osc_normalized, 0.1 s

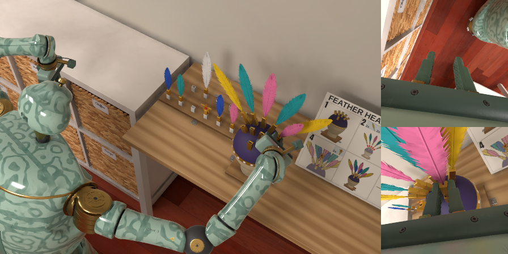R 707 -450 274, 77 43 -47, 17 -85 -50, 13. L 377 316 164, 0 0 -100, -88 -47 0, 34. Base. Camera -151 -930 1546, 43 44 -79, 71 -70 0

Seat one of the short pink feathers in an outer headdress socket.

[-0.001, 0.021, -0.034, 0.000, 0.000, 0.000, 1.00, 0.000, 0.000, 0.000, 0.000, 0.000, 0.000, 0.39, 0.000, 0.000, 0.000]
